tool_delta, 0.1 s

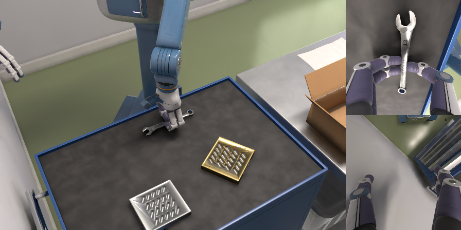R -538 682 860, 0 100 -1, 96 0 -27, 126, tips 0 -75 146, 12 74 147, -12 74 147. L -32 832 782, 0 100 0, -49 0 87, 8, tips 0 14 129, 12 -11 130, -12 -11 130. Camera 839, -2 71 70, 100 2 0

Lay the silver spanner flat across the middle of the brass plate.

R501500500 L499497469502500508492t500498499i500504499m500504499
